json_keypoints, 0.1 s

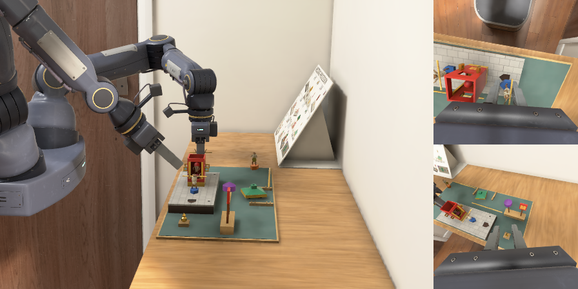R 461 -215 165, 64 29 -71, 42 -91 0, 26. L 494 94 70, 0 0 -100, -7 100 0, 25. Base. Camera 627 -1510 550, -5 96 -26, 100 6 1
{"right": {"points": [383.9, -250.4, 249.9, 451.6, -194.1, 165.2, 470.7, -236.0, 165.2]}, "left": {"points": [493.9, 94.4, 189.5, 492.8, 116.8, 69.5, 496.1, 71.7, 69.5]}, "base": [0.0, 0.0, 0.000]}

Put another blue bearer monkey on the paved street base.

{"right": {"points": [383.9, -250.3, 249.9, 451.6, -194.1, 165.2, 470.8, -235.9, 165.2]}, "left": {"points": [490.3, 90.3, 176.8, 490.6, 111.4, 56.8, 490.8, 68.9, 56.8]}, "base": [0.0, -0.1, 0.000]}
